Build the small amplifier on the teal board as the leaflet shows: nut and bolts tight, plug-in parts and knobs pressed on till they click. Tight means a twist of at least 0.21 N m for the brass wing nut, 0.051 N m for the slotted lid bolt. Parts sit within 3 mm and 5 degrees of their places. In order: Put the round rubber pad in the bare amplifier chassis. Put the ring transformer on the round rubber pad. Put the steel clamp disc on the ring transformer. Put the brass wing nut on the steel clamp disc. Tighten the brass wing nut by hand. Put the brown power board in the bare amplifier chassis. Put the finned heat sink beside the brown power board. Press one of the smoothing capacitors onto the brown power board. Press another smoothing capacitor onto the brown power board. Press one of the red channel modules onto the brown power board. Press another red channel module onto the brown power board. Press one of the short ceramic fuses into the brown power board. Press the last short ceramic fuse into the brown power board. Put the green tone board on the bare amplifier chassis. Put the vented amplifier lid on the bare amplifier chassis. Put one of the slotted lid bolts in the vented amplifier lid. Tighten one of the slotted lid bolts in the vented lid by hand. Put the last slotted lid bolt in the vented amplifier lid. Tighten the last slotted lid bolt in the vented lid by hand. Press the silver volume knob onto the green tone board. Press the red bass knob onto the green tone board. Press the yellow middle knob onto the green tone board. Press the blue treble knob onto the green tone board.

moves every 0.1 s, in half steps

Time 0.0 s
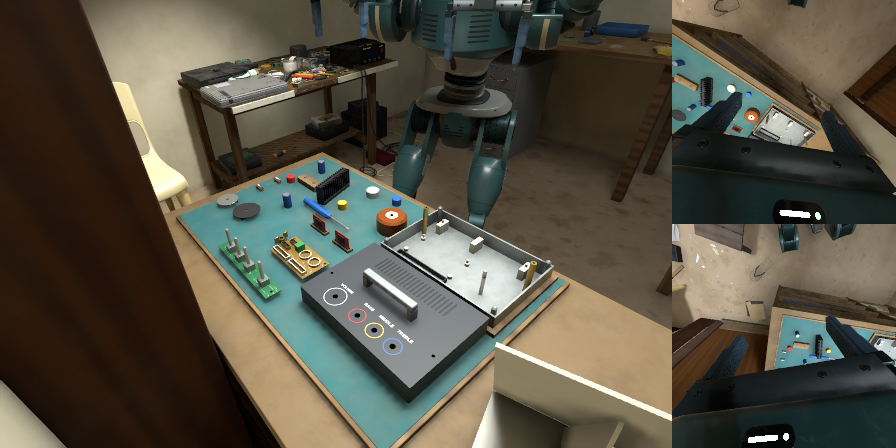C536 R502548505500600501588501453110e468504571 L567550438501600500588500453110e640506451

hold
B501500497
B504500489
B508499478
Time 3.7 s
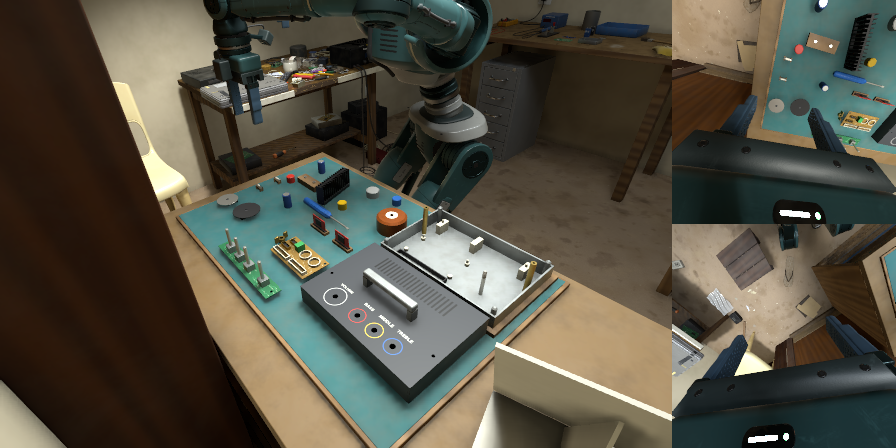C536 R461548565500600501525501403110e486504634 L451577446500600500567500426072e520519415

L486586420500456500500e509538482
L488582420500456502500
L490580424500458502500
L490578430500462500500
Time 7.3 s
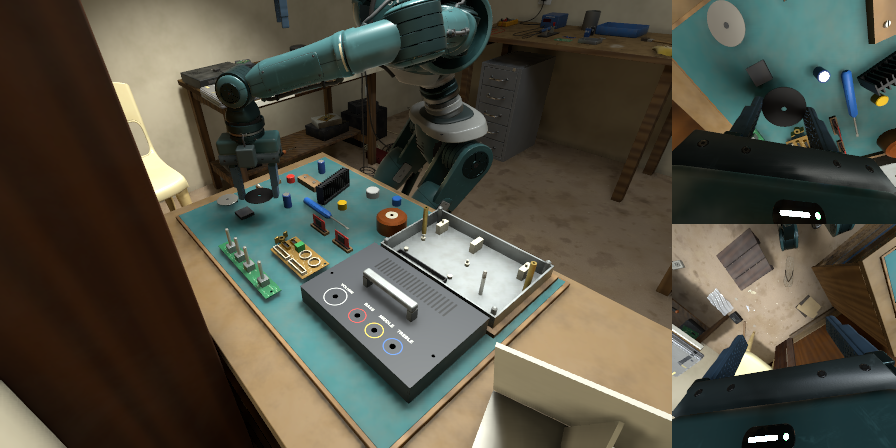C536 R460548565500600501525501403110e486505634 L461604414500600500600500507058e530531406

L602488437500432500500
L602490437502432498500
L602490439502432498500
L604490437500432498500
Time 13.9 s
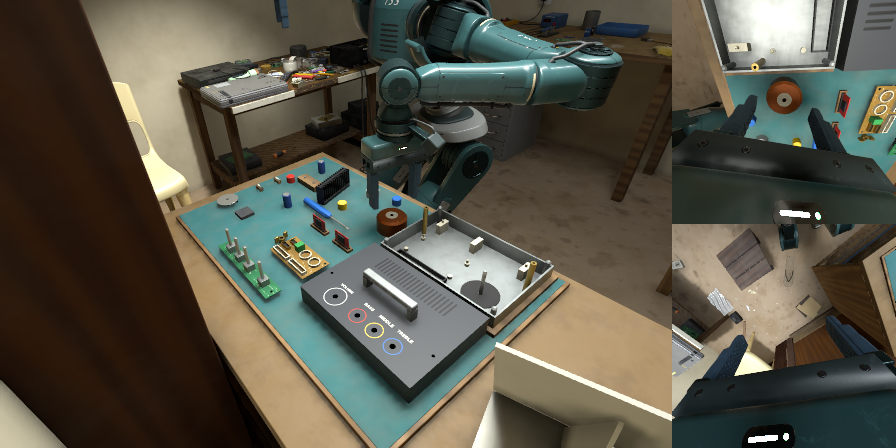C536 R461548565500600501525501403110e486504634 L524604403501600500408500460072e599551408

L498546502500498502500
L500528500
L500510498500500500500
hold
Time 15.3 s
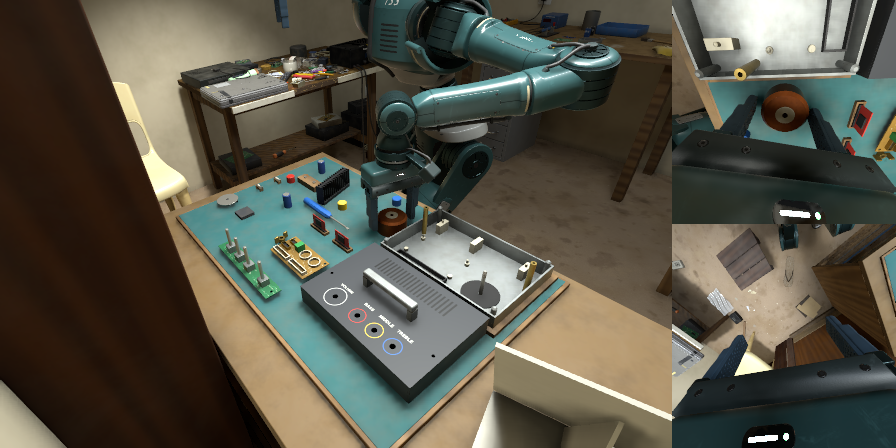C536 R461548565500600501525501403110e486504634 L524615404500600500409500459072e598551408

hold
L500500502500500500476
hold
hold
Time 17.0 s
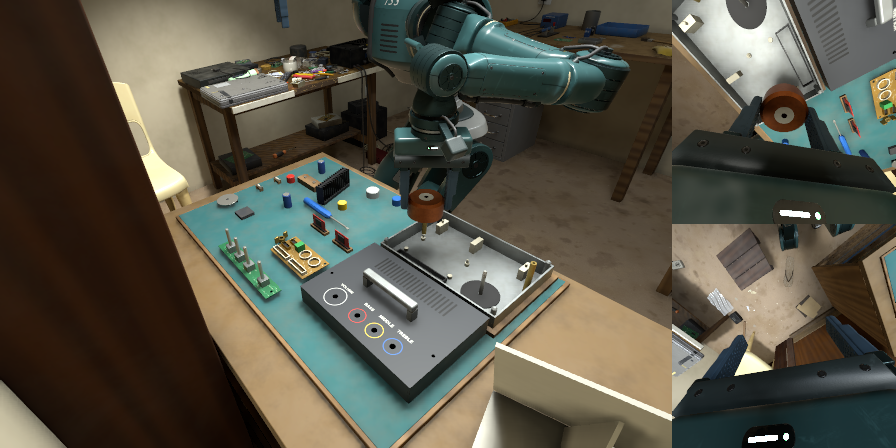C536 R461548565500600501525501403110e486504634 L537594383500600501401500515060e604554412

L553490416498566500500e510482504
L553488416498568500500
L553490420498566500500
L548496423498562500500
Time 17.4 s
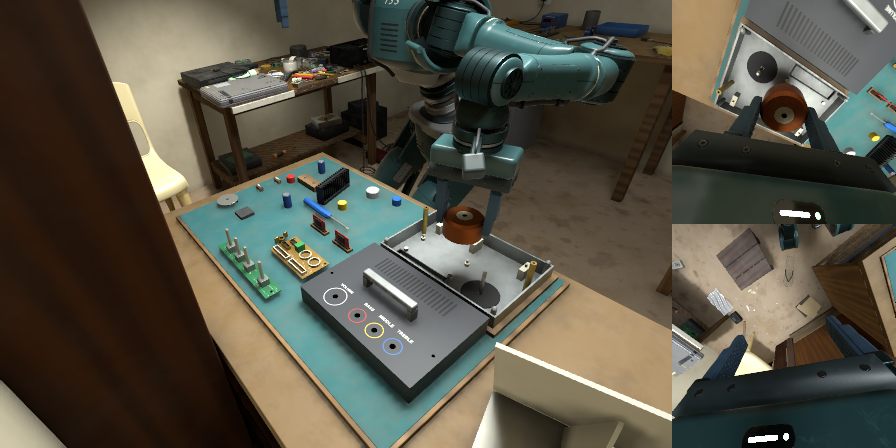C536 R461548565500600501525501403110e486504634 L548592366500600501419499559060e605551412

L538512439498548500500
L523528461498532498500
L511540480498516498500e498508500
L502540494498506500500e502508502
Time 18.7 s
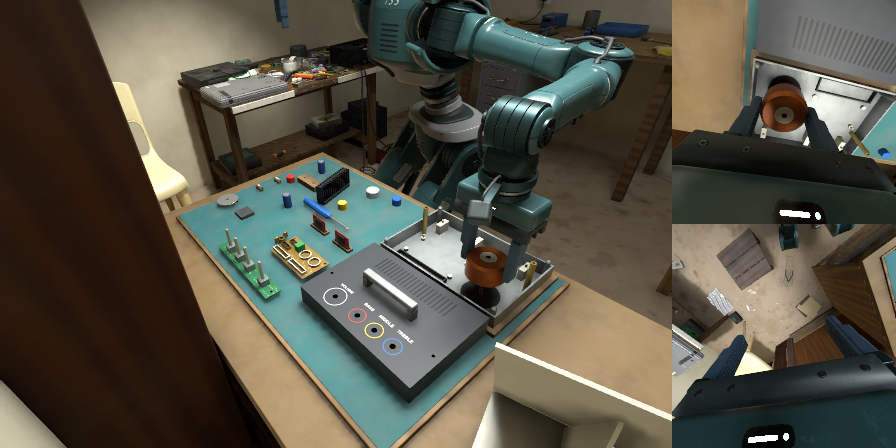C536 R461548565500600501525501403110e486504634 L554604356500600500437500578060e605550412

L498530500
L498534500
L500538500
L500536502e498510500
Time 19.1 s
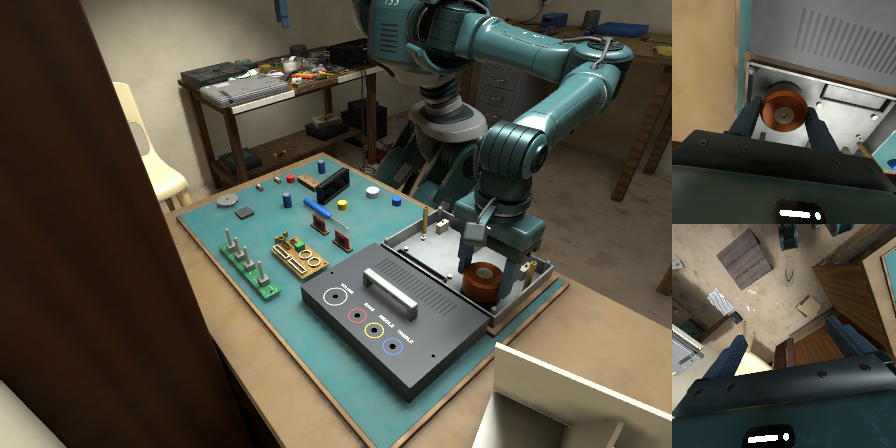C536 R461548565500600501525501403110e486504634 L554612357500600500437500578060e604550411

L500520502e498510500
hold
L500498500
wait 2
L500500500500500500510
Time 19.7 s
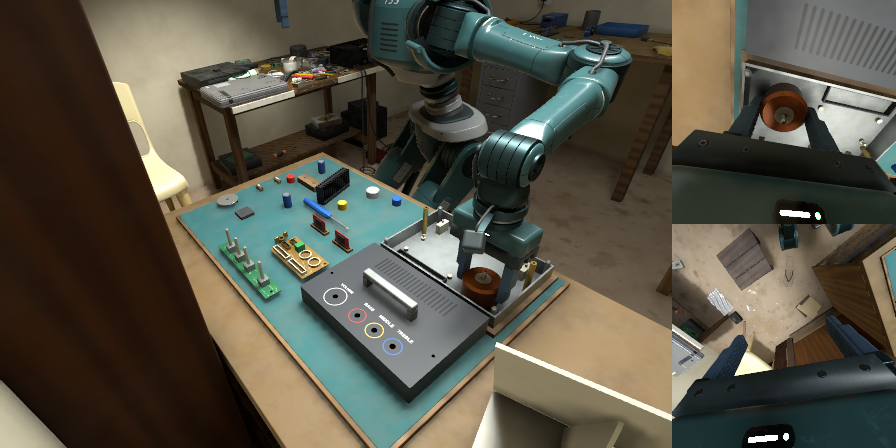C536 R461548565500600501525501403110e486504634 L554614357500600500437500578060e604551412

L500500500500500500507
hold
hold
hold
hold
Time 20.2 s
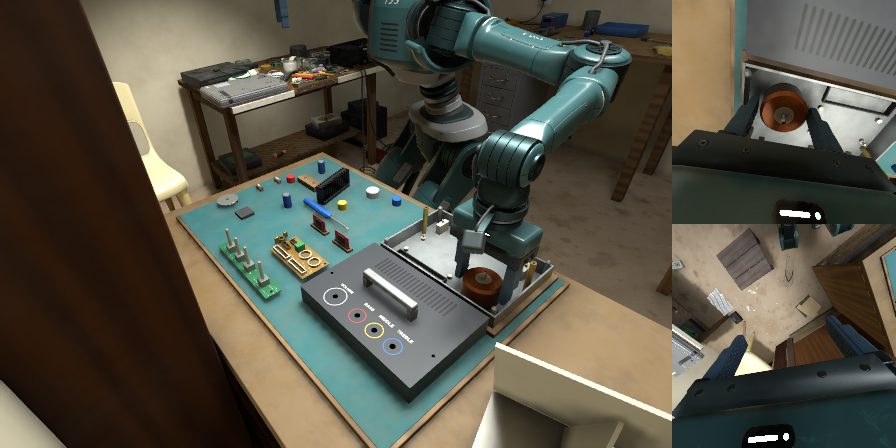C536 R461548565500600501525501403110e486504634 L553614357500600500437500578067e604551411

L500472500
L500442502
L492426506
L478426515500500500493
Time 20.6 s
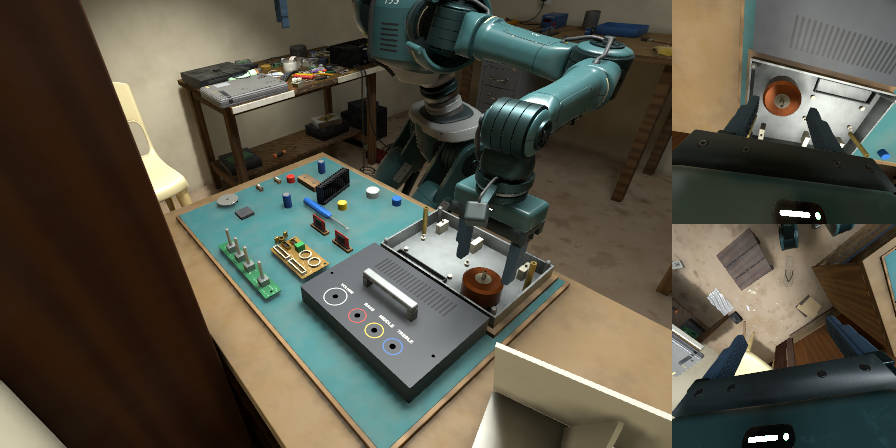C536 R461548565500600501525501403110e486504634 L552602357500600500437500578065e605550412

L443448536e482498487
L412478555e471502481
L396498565
L394504569
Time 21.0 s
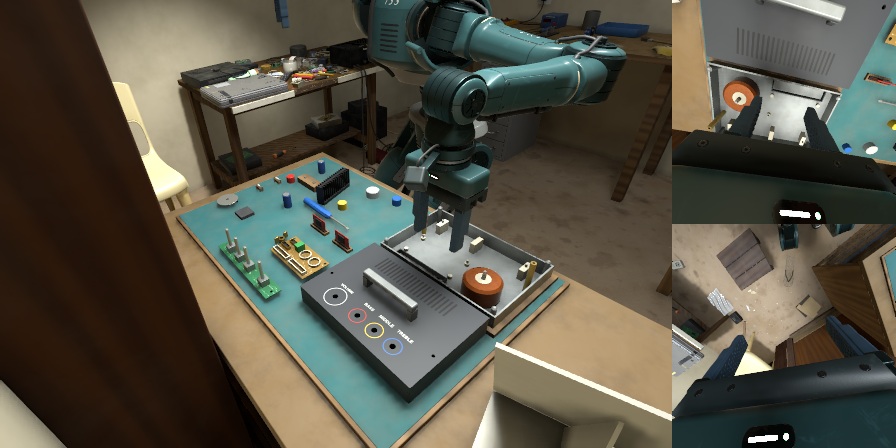C536 R461548565500600501525501403110e486504634 L537598367500600500437500578060e600549408

L392508571
L392508569
L392508571
L394508569
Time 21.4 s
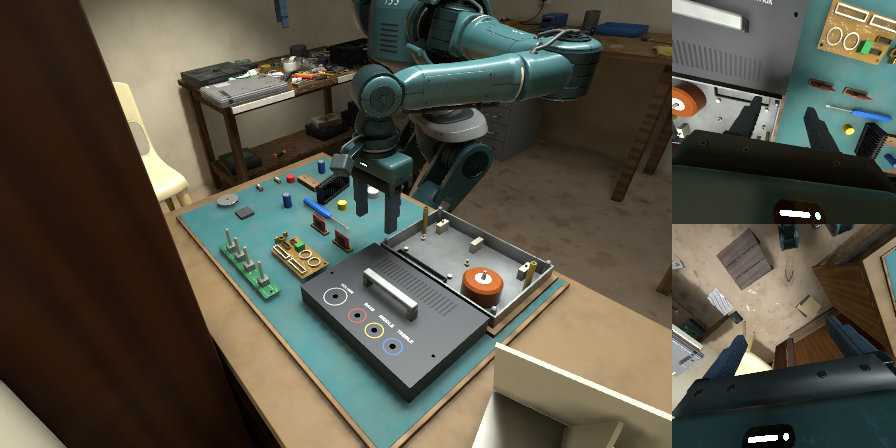C536 R461548565500600501525501403110e486504634 L512599384501600500437501578060e587545402

L394508569
L392506569
L392506569
L392506569e396482495
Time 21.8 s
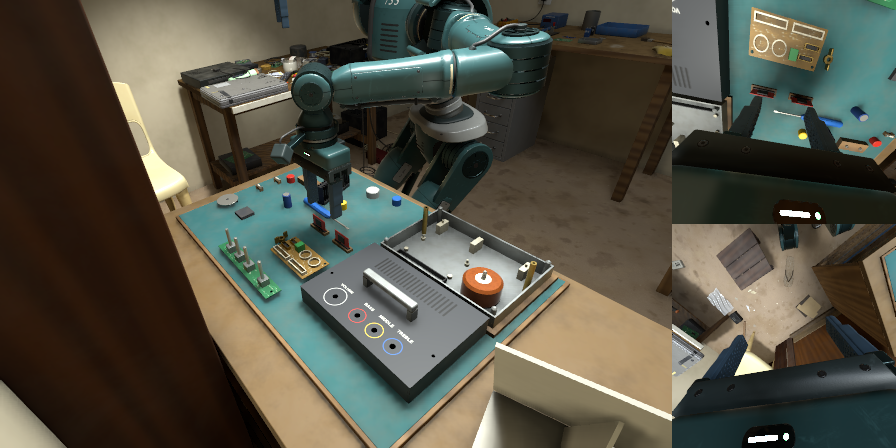C536 R461548565500600501525501403110e486504634 L489601399501600500437501578060e567542398

L392508569e392480503
L392506569e390484511
L392506569e385488520
L394506569e391490529
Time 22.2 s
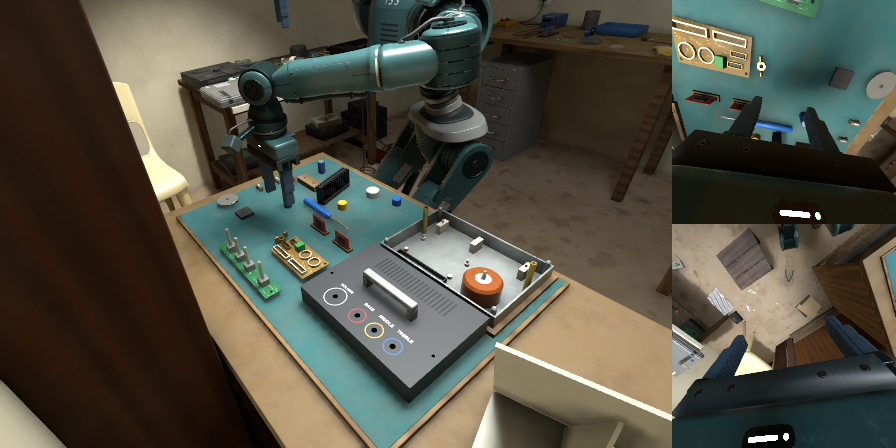C536 R461548565500600501525501403110e486504634 L469602411501600500437501578060e543538401

L394508569
L392508571502500502500
L394508567
L400510563
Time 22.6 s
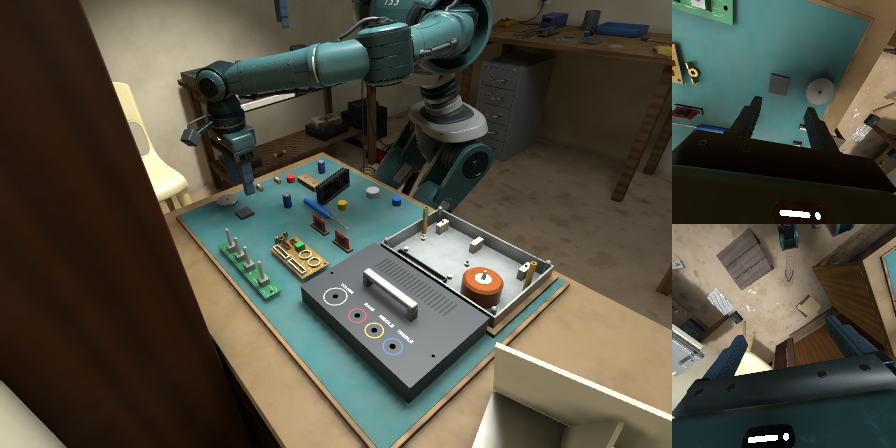C536 R461548565500600501525501403110e486504634 L444604428500600500437500578060e520538411

L420516550
L447526534
L471538517500500500500
L490544504
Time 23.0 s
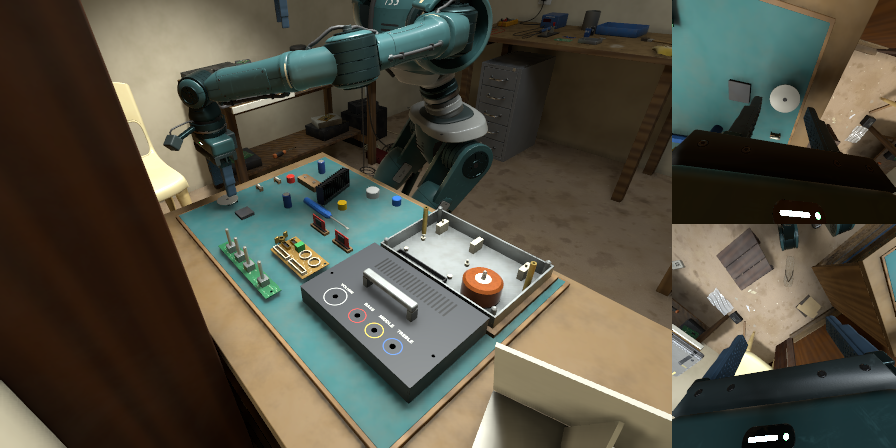C536 R461548565500600501525501403110e486504634 L434611434501600500437500578060e507542421

L498530498
L500510498
hold
hold
hold
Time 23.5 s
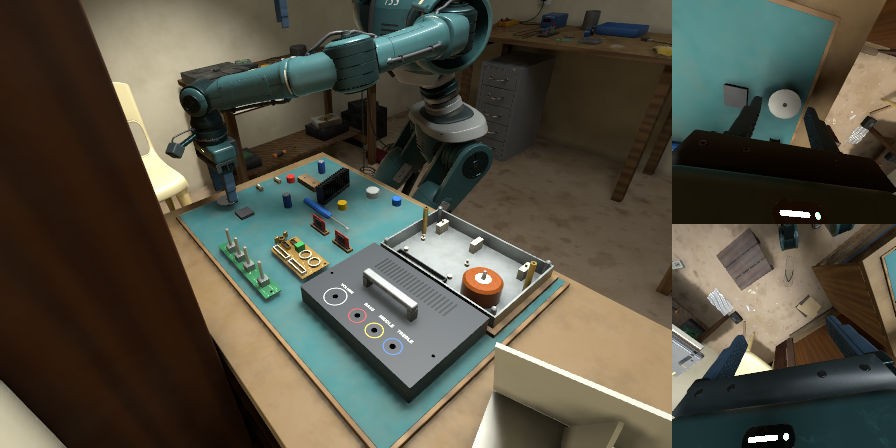C536 R461548565500600501525501403110e486504634 L434613434500600500437500578060e507544421

L500514502
L502526504
L502522502
L500506500
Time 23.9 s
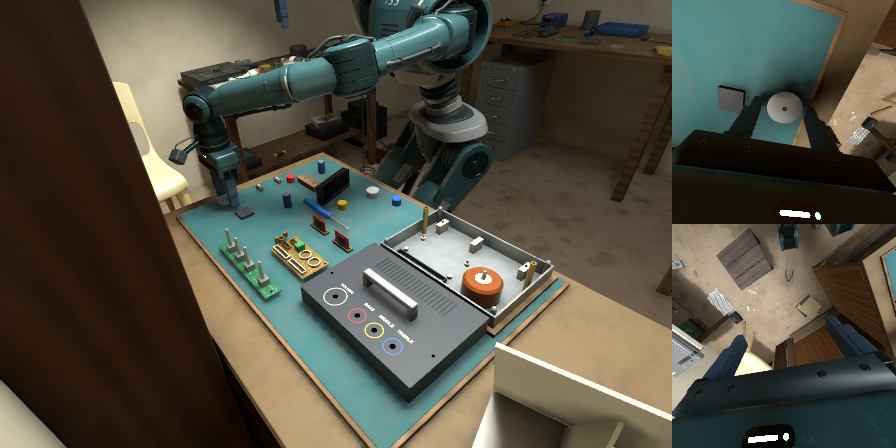C536 R460548565500600501525501403110e486504634 L434617435500600500437500578060e506545422

hold
L500500502500500500476
L500500500
hold
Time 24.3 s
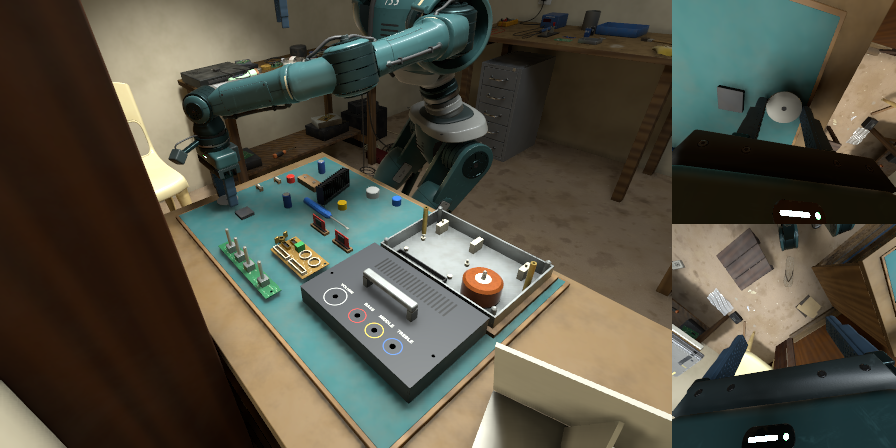C536 R461548565500600501525501403110e486504634 L434617435500600500437500578047e506545422

hold
hold
hold
L500472500
L504446496
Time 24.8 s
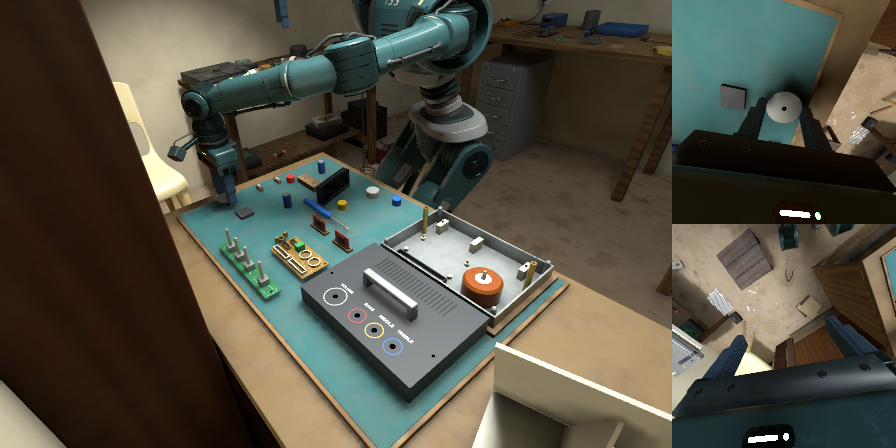C536 R460548565500600501525501403110e486504634 L434613435500600500437500578047e507544421

L529436483
L557448466
L582466445e584476439
L598482435e600484437
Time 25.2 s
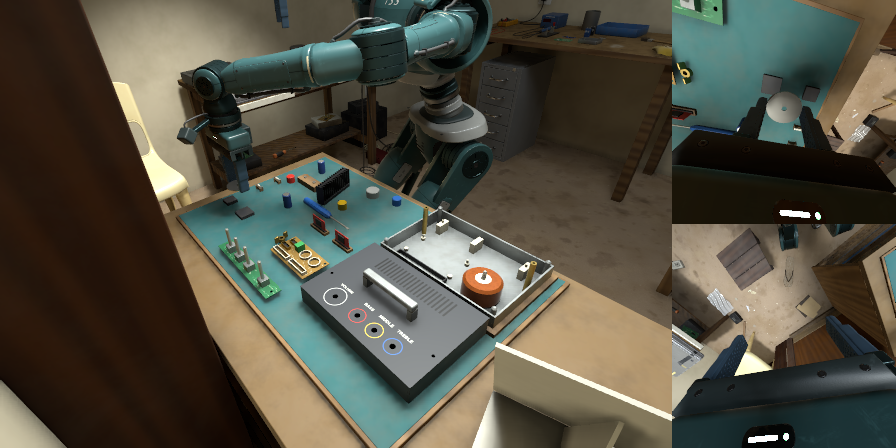C536 R461548565500600501525501403110e486504634 L444604428500600500437500578047e517538412

L606490431e610492441
L608490431e610498451
L606490431e611500461
L606490431
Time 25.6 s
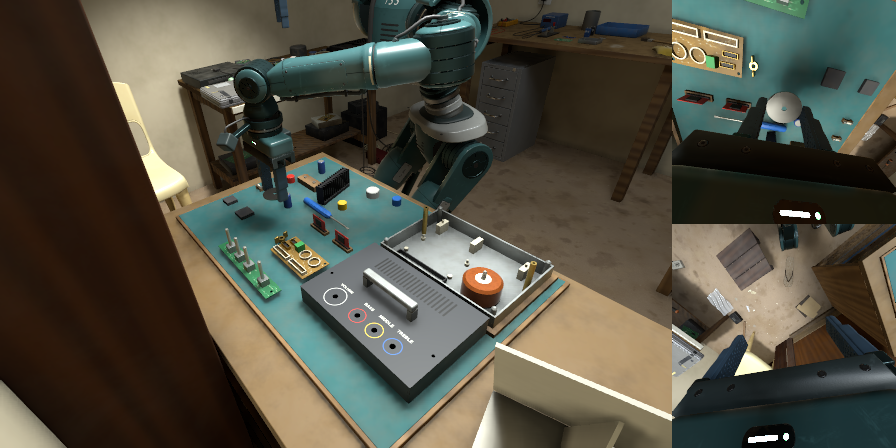C536 R461548565500600501525501403110e486504634 L467602413500600500437500578047e541537401

L606490431
L604490433
L606490431498500500500
L606490431
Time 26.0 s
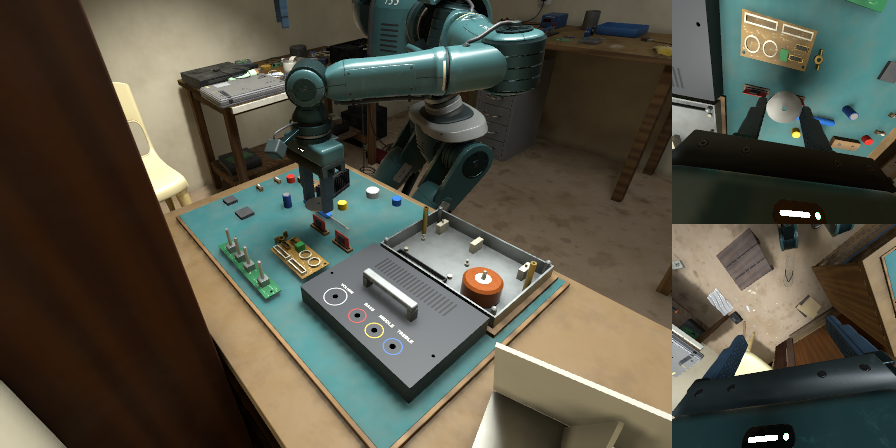C536 R461548565500600501525501403110e486504634 L492599397499600500437500578047e564541398

L604490433
L604490433
L606490431
L606490429e577524526
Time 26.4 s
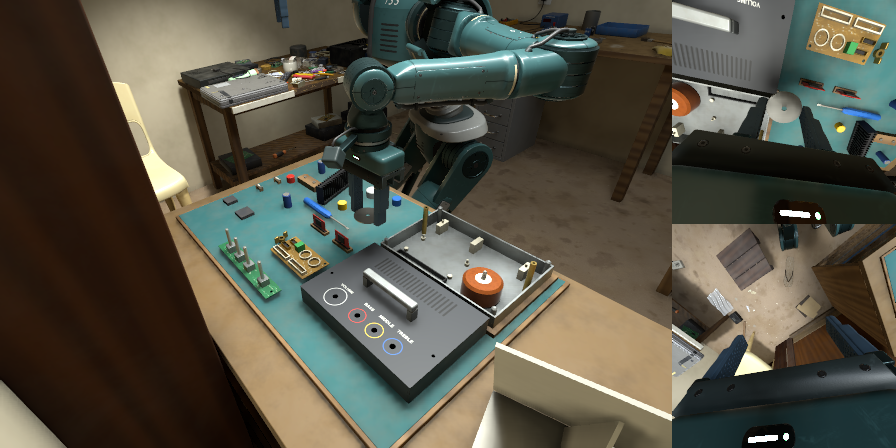C536 R461548565500600501525501403110e486504634 L514597382499600500437500578047e585545402

L606492431e569526528
L604492433
L606490431
L606490431
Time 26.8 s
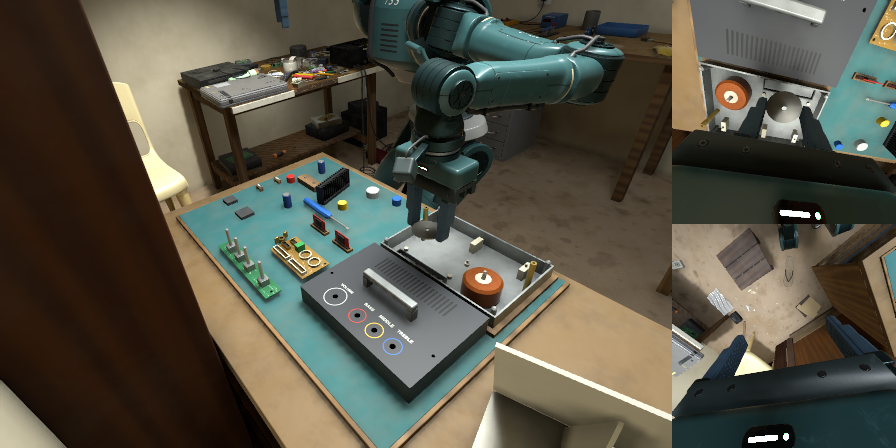C536 R461548565500600501525501403110e486504634 L533595370499600501437499578047e598549408

L600494435e533512521
L588502443e524508515
L563518458e516506510
L537534475498500498500e508508506
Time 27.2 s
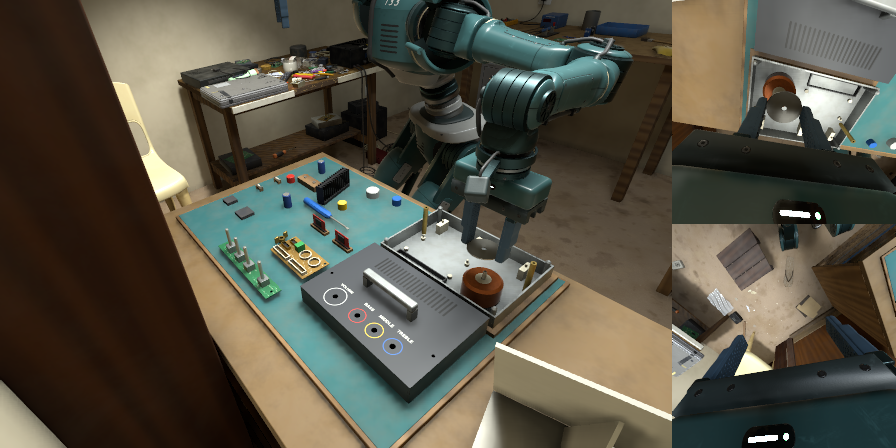C536 R461548565500600501525501403110e486505634 L552596358499600501437499578047e604551411

L512544490e506502504
L504546498e504500502
L500528500e502504502
hold
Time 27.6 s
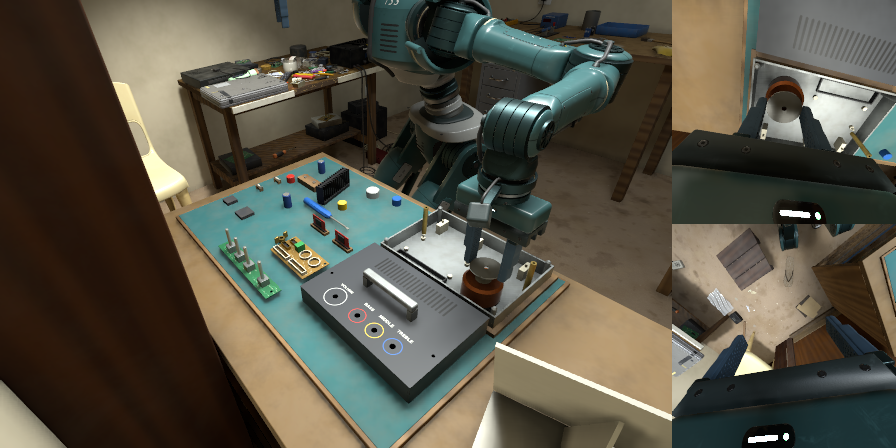C536 R461548565500600501525501403110e486504634 L554604356500600500437500578047e605552412

hold
hold
hold
L500504502
L500508502
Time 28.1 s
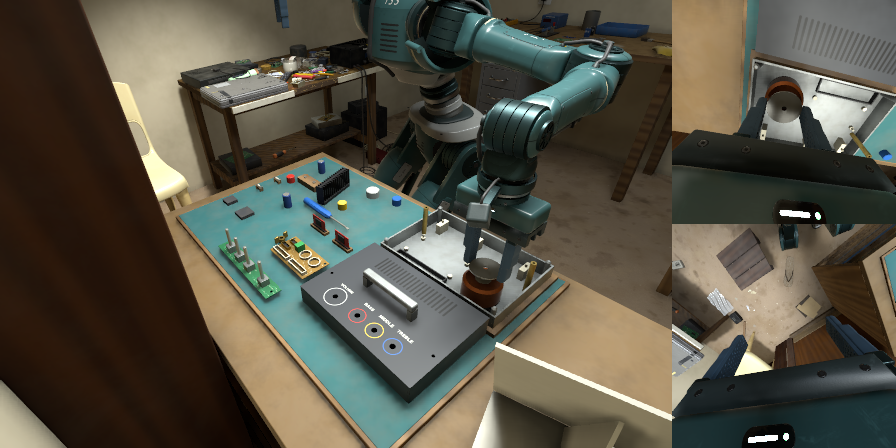C536 R461548565500600501525501403110e486504634 L554605357500600500437500578047e605552412

L500510502
L500510500
L500512500
L500514500
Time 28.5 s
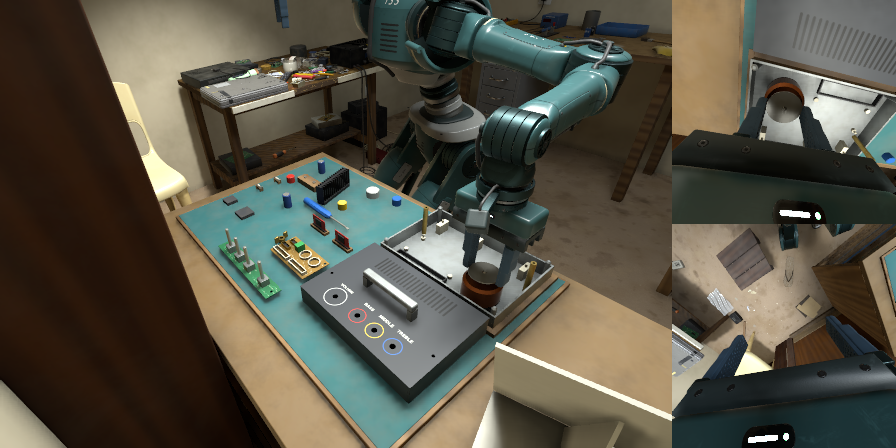C536 R461548565500600501525501403110e486504634 L554607357500600500437500578047e605552412

L500514500
L500512500
L500508500
hold
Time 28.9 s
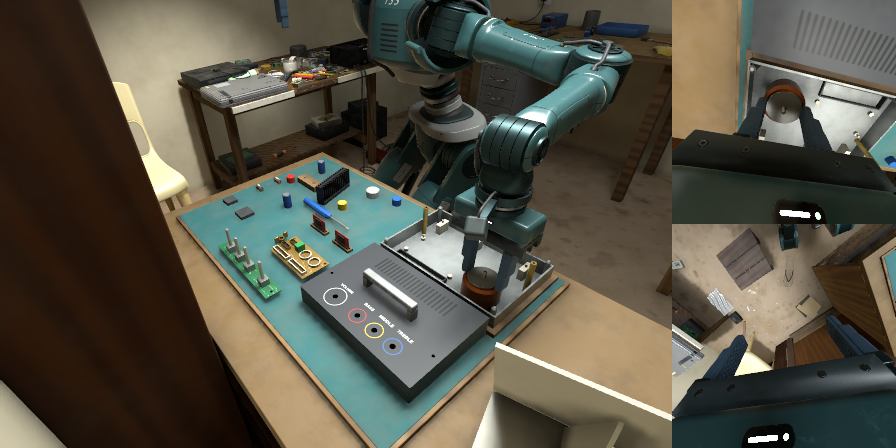C536 R461548565500600501525501403110e486504634 L554609357500600500437500578047e605552412

hold
L500500500500500500510
L500500500500500500508
hold
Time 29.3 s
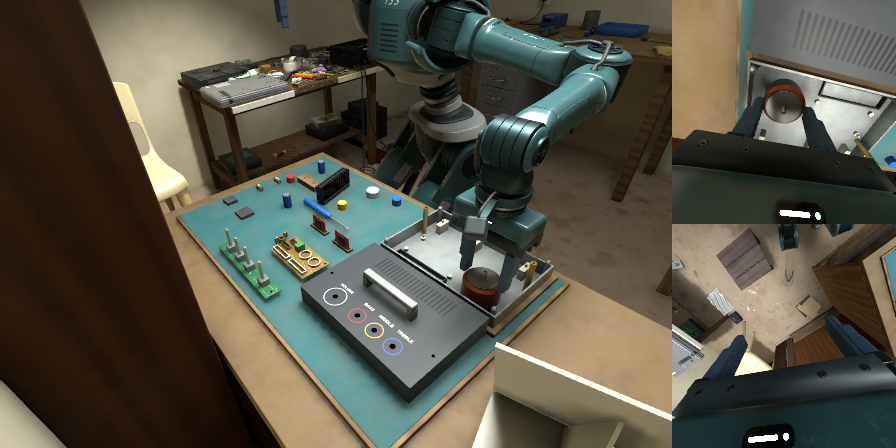C536 R461548565500600501525501403110e486504634 L554609357500600500437500578055e605552412

hold
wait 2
L500474500
L496448502500498500489
L472440513500484500500
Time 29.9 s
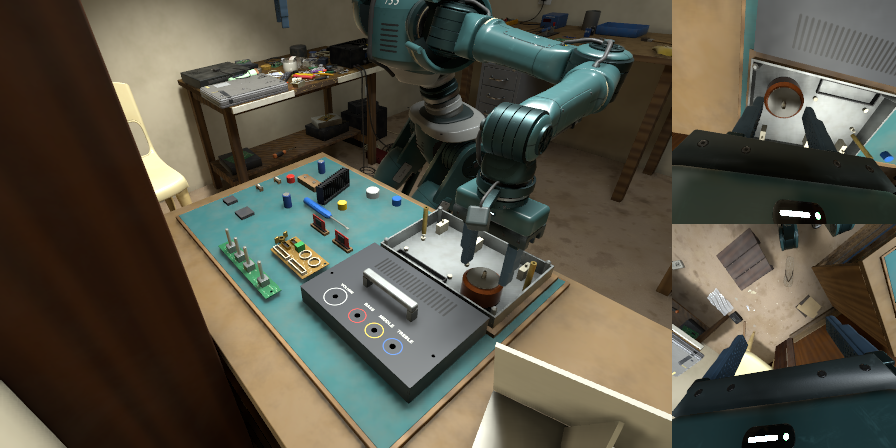C536 R461548565500600501525501403110e486504634 L553604357500600500437500577051e605551412

L443452526500466500500e478498485
L413476539502450500500e467496479
L394498549502438500500e455490473
L386510555502434500500e447484470
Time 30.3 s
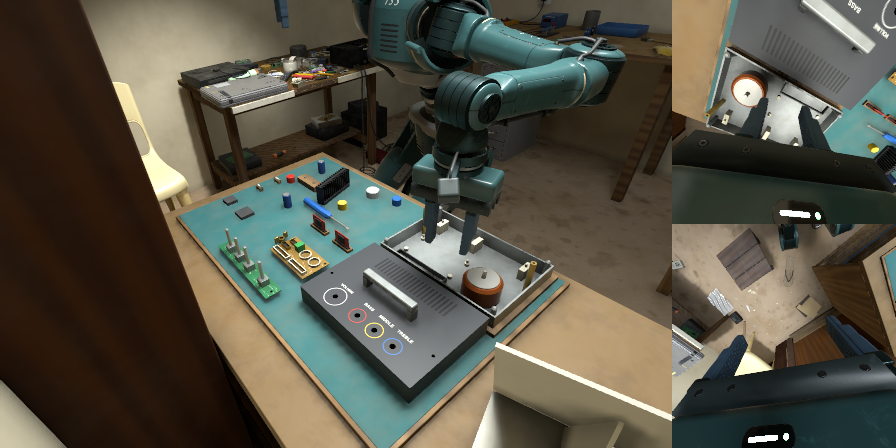C536 R461548565500600501525501403110e486504634 L537598364500600500415500552044e598549408

L386512555500432500500e439484470
L388512553500432500500
L388512553502432502500
L386512555502432502500
